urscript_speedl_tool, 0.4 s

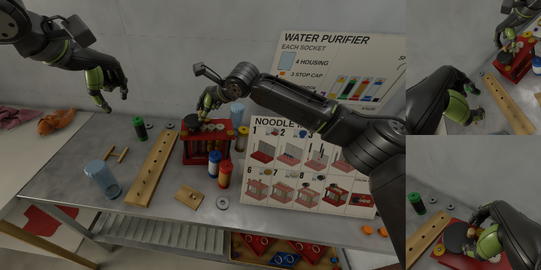R -7 366 486, -43 90 -3, -2 2 100, 40, tips 15 19 124, 24 74 125, 6 75 125, -10 41 64, -22 40 58. L -203 226 348, 1 100 0, -30 1 -95, 26, tips 15 -19 124, 15 -75 126, 6 -44 74, -10 -40 66, -21 -39 60. Base. Head 8 44. Camera 1405, 0 70 72, 100 0 0

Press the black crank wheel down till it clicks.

speedl(in_tool([0.005, -0.002, 0.002, 0.04, -0.08, -0.23]), a=5) # right
rq_move(147) # right
set_thumb([0.000, 0.000, 0.000]) # right
set_index([0.000, 0.000, 0.000]) # right
set_middle([0.000, 0.000, 0.000]) # right
set_ring([0.000, -0.002, 0.003]) # right
set_little([0.000, 0.000, 0.000]) # right
speedl(in_tool([0.000, 0.000, 0.000, 0.00, 0.00, 0.00]), a=5) # left
rq_move(186) # left
set_thumb([0.000, 0.000, 0.000]) # left
set_index([0.000, 0.000, 0.000]) # left
set_middle([0.000, 0.000, 0.000]) # left
set_ring([0.000, 0.000, 0.000]) # left
set_little([0.000, 0.000, 0.000]) # left
set_base([0.000, 0.000, 0.000])
set_head([0.00, 0.00])
